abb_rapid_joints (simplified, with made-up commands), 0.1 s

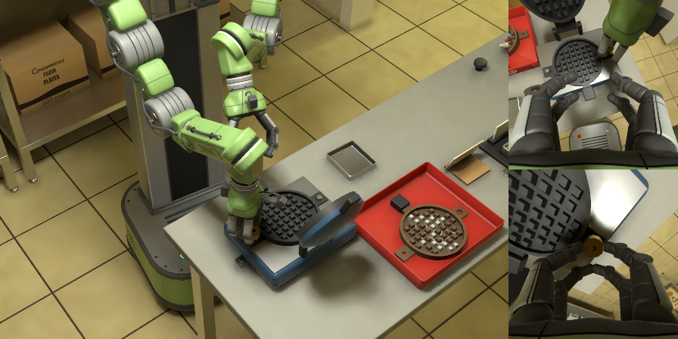R joints -9 26 9 82 108 161 163, 565 -123 90, 0 0 -100, 70 -71 0, 21, tips 19 -18 146, 18 19 146, -18 4 141, -18 -5 141. L joints -44 -26 56 100 121 116 -104, 454 -39 190, 62 -12 -78, -19 -98 0, 46, tips 18 31 147, 18 -31 147, -18 -31 147, -18 32 147. Torso joints 676. Base. Camera 1474 -600 1390, -60 33 -73, 48 88 0
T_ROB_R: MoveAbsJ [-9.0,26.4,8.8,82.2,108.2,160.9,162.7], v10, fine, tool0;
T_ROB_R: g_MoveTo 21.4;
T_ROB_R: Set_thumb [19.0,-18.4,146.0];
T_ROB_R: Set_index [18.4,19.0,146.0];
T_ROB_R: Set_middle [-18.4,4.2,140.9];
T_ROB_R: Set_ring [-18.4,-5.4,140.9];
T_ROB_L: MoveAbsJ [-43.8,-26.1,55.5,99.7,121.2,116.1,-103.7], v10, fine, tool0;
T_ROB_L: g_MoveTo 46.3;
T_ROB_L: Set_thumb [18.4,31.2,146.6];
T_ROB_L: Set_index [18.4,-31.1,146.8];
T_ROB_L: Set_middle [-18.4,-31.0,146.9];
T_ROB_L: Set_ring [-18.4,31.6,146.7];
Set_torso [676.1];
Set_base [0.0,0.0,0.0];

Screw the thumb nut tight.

T_ROB_R: MoveAbsJ [-8.7,25.9,10.5,81.3,108.4,161.3,156.3], v80, fine, tool0;
T_ROB_R: g_MoveTo 19.4;
T_ROB_R: Set_thumb [19.0,-19.5,146.1];
T_ROB_R: Set_index [18.4,19.6,146.6];
T_ROB_R: Set_middle [-18.4,5.8,140.9];
T_ROB_R: Set_ring [-18.4,-7.0,141.0];
T_ROB_L: MoveAbsJ [-43.8,-26.2,55.6,99.8,121.2,116.1,-103.7], v10, fine, tool0;
T_ROB_L: g_MoveTo 46.2;
T_ROB_L: Set_thumb [18.4,31.8,146.6];
T_ROB_L: Set_index [18.4,-31.0,146.8];
T_ROB_L: Set_middle [-18.4,-31.3,146.8];
T_ROB_L: Set_ring [-18.4,31.9,146.9];
Set_base [0.0,-0.1,0.0];
